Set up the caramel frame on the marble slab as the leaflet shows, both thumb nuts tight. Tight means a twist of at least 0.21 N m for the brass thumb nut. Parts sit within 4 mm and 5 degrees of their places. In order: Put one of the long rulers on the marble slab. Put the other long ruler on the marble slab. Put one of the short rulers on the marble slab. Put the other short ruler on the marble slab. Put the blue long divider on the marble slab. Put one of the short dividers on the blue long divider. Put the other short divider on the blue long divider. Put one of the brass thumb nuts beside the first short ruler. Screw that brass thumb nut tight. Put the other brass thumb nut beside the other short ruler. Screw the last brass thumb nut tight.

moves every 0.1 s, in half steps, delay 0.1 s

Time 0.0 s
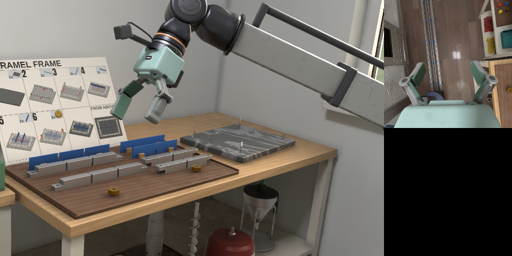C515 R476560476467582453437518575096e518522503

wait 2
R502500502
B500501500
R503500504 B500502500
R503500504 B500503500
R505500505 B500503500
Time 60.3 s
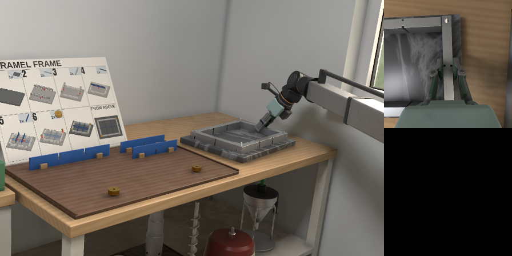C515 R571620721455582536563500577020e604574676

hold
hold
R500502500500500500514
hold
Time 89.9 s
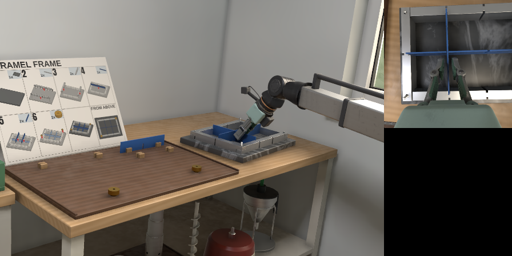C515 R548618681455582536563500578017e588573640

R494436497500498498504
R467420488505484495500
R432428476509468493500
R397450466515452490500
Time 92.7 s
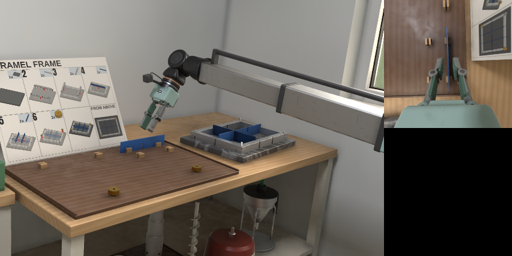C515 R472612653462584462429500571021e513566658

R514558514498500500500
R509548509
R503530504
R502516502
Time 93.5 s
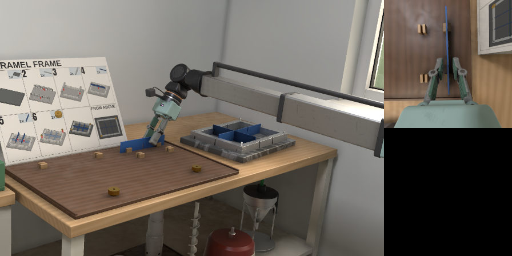C515 R474621655462584461429501571018e514574661

hold
hold
hold
hold
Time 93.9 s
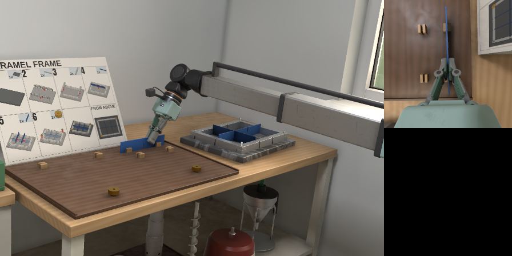C515 R474621655462584461429501571002e514574661

hold
R500466500
R502430500
R511404505500506500500
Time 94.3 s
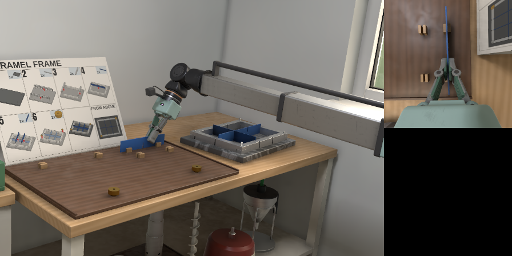C515 R474619655462584461429501571002e514574661

R529402514500514500500
R563420530500530500500
R595440546500546498500
R620460557500558498500
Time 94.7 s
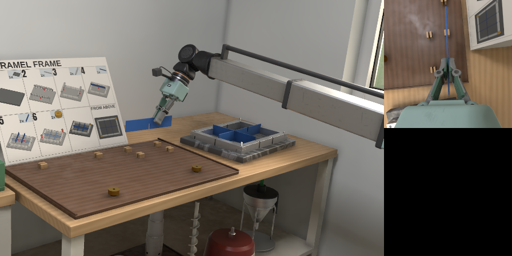C515 R482603660457584467440501580002e525558661

R631476564500564498500
R635484565502566500500
R637488565502566498500
R637492565502566498500
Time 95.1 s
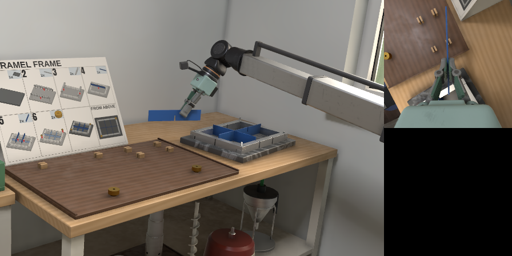C515 R504599670448584485473501596002e550555660

R637498567500566498500
R637502567500566498500
R637504567500566498500
R637508565500566498500
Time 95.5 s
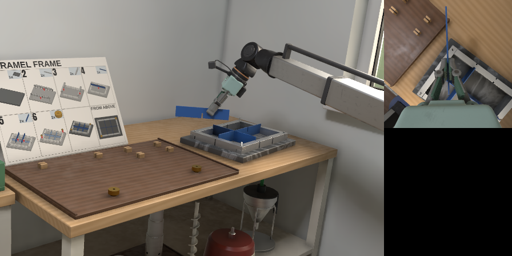C515 R527599681447585505511501599002e571554659

R639512565500566498500
R639516565500566498500
R636520563500564498500
R614532554500554498500
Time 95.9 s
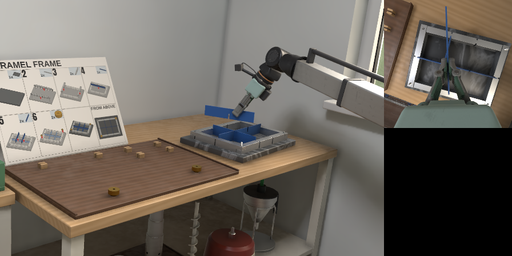C515 R547601691452585522543501590002e585556658

R588542541500542498500
R551536524500526498500
hold
hold
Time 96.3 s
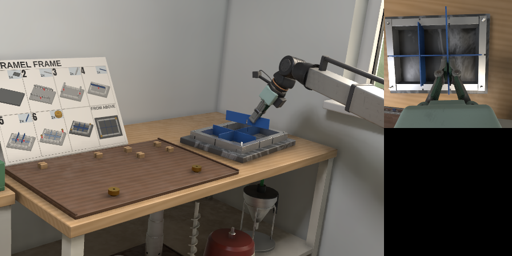C515 R561607698459586532563501578002e597561658

hold
hold
hold
hold
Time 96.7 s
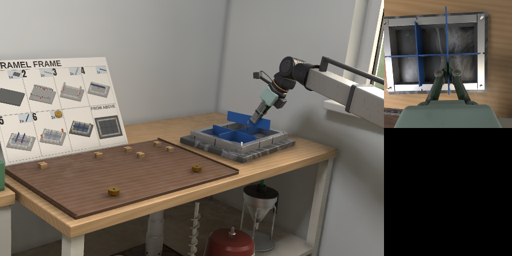C515 R561607698460586532563500578002e597561658

hold
R500502500
R500506500502500500500
R500510498
